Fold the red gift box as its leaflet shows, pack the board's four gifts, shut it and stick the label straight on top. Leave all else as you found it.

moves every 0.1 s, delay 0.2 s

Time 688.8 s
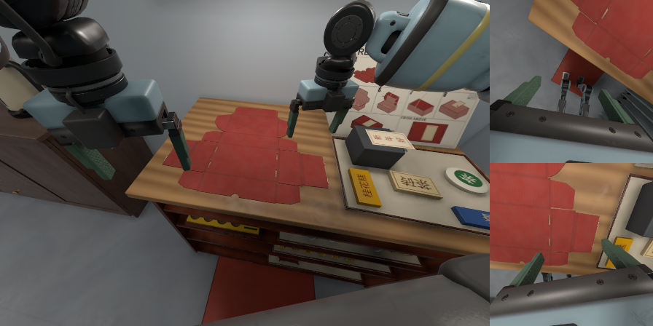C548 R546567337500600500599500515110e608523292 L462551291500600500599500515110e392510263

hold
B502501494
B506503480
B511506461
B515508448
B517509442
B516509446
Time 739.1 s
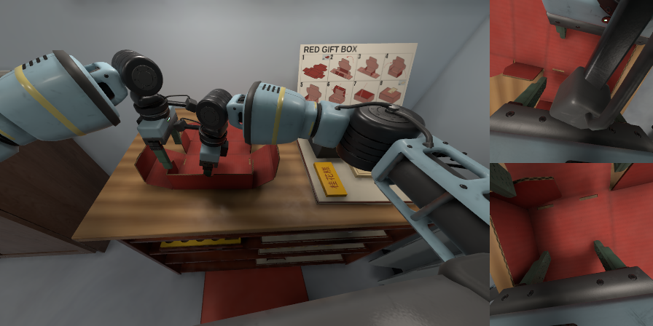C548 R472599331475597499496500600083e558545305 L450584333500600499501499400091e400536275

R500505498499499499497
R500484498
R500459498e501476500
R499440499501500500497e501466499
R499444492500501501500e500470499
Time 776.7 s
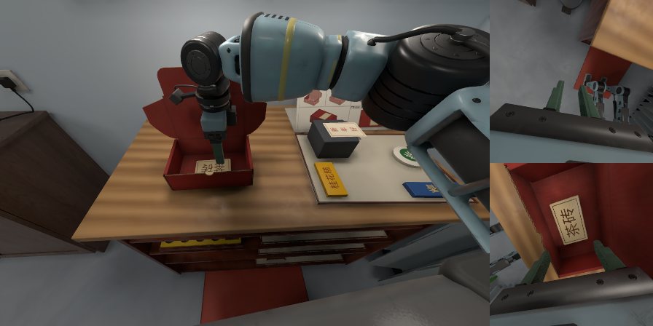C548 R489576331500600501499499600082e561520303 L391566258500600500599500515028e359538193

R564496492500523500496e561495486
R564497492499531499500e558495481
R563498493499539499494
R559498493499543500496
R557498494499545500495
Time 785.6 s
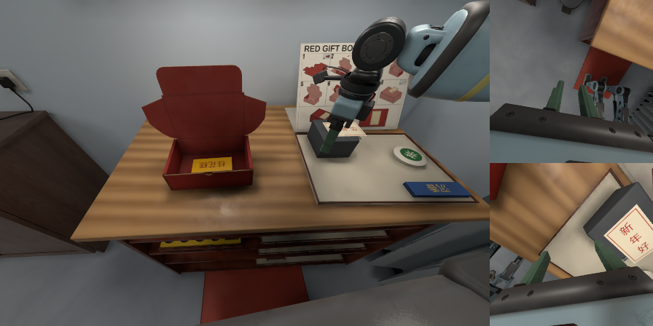C548 R563572334499600500561500579085e620521282 L391566258500600500599500515028e358538193

R561499508500520500500
R562499508500520499505
R562499508500520499500e513504483
R562499508500520500504e510502486
R562498508500520500500e507504491
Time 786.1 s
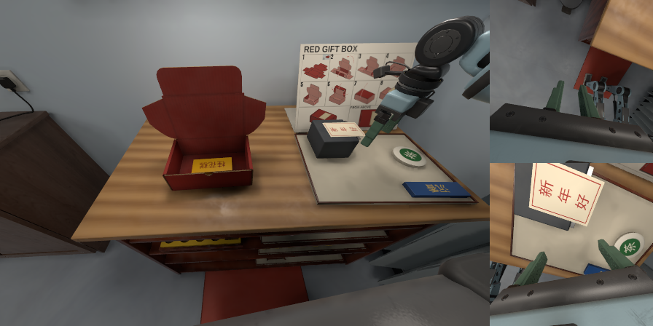C548 R597572339500600500586500551098e632526271 L391566258500600500599500515028e358538193

R561501508500519499504e504502494
R556510508500518499500
R547520507501515499500
R530534505501510499500
R512541503
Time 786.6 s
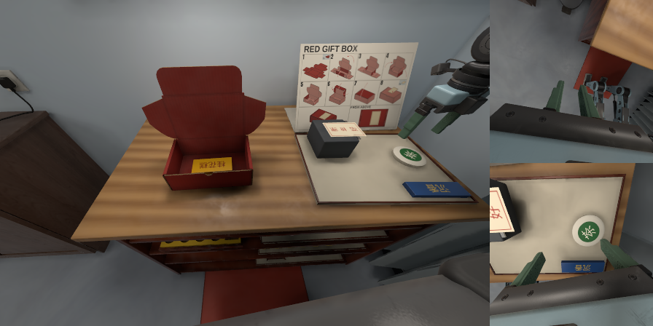C548 R630573342499600499599501517106e635527266 L391566258500600500599500515028e358538193

R502528501500501500500
R500510500500500500500
hold
hold
R502513499
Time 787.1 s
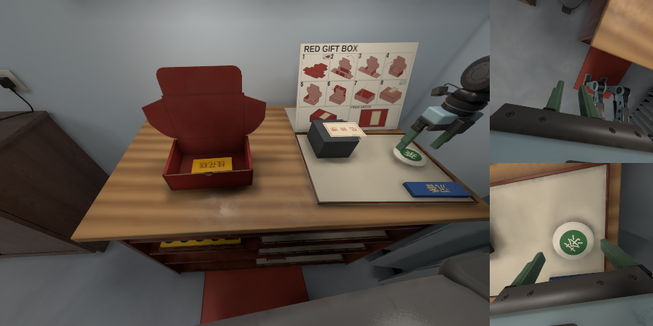C548 R638587343500600500600500508106e636532266 L391566258500600500599500515028e358538193

R504525499
R504526499
R501517500
R500508500
R500503500500500500494
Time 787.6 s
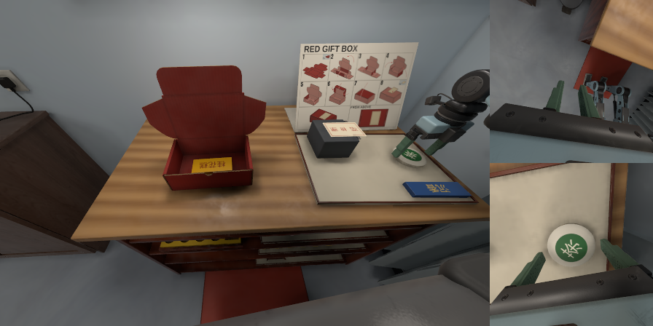C548 R639595343500600500600500508106e636535266 L391566258500600500599500515028e358538193

hold
R499500500500500500494
R499500500500500500494
R500499500500500500494
R501500500500500500494
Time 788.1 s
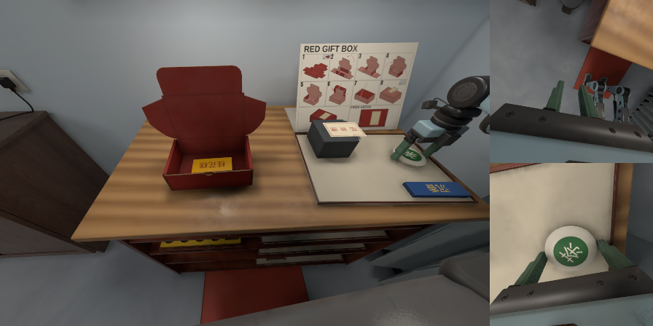C548 R639597343500600500600500508097e636536266 L391566258500600500599500515028e358538193

R500500500
R500500500500500500494
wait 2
R500497500
R500486500
R500471500e500489498 Le500500501
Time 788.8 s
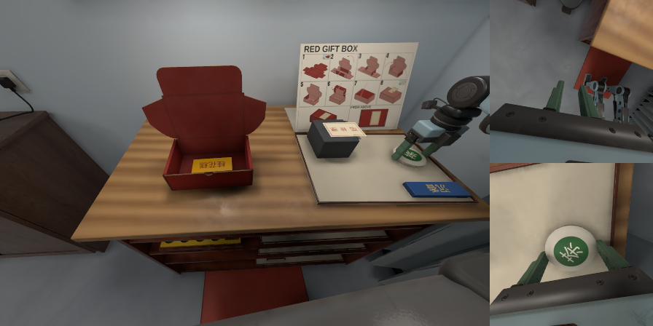C548 R639597343500600500600500508091e637535266 L391566258500600500599500515028e358538193

R499456499e499485499
R494448499e498485499
R475458497e498487500
R454475495e498490501
R441490494
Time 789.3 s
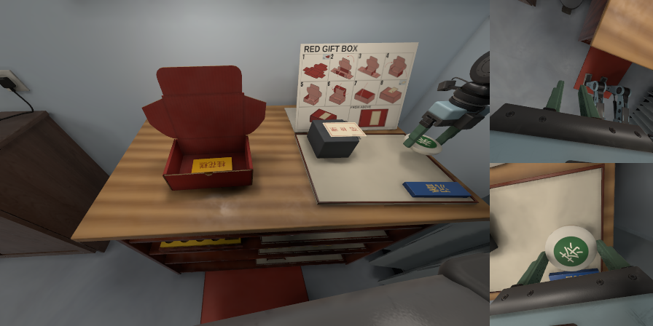C548 R638580343500600500600500508091e636530266 L391566258500600500599500515028e358538193

R438497494
R437500493
R437500493e490494513
R436500493e487490515
R437500493e483489519
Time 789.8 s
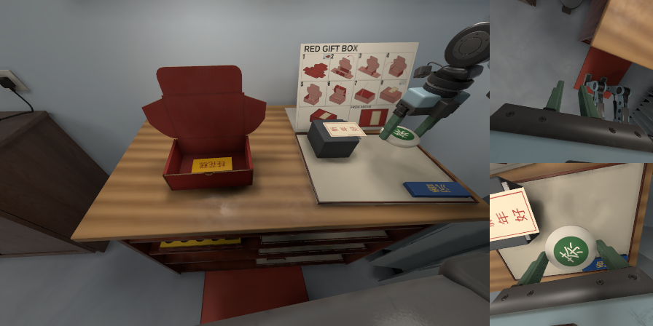C548 R609573340500600500600500508091e634527268 L391566258500600500599500515028e358538193

R437500493
R436500493
R437501493500500500500
R437500493e469489525
R437500494e465488525
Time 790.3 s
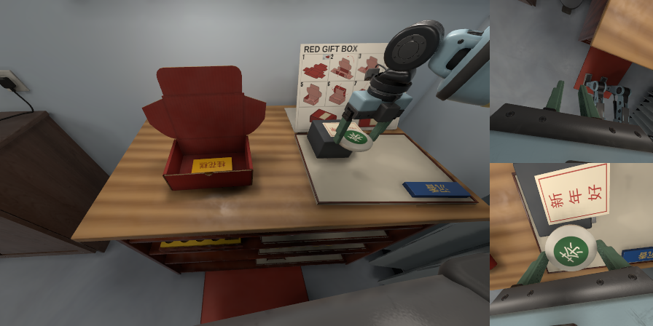C548 R571573336500600500600500508091e622522281 L391566258500600500599500515028e358538193

R438499494e462489524
R438500493e460493523
R437499493e456494522
R438500494e452494520
R438499496e450495517
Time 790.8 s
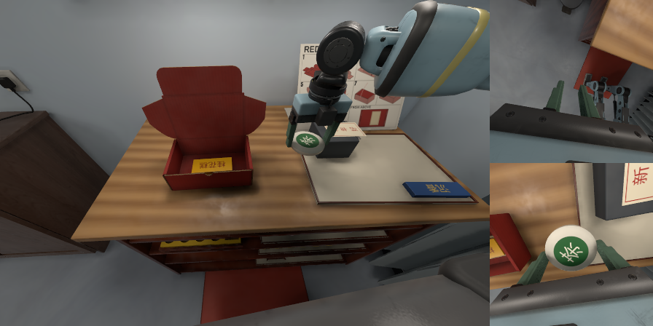C548 R541573333501600500600499508091e605517292 L391566258500600500599500515028e358538193

R437500498e446497515
R437501500e442499512
R437502503e441502508
R438502504e438504504
R438501505e436506499
